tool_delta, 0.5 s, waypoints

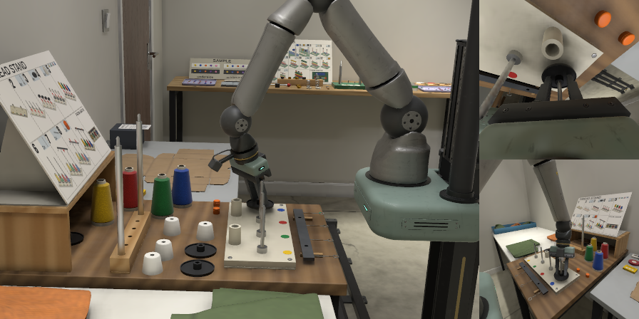R 63 503 1449, 29 94 19, -55 0 83, 30. Camera 1353, 1 27 96, 100 -2 0

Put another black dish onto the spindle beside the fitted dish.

R484500457500500500500
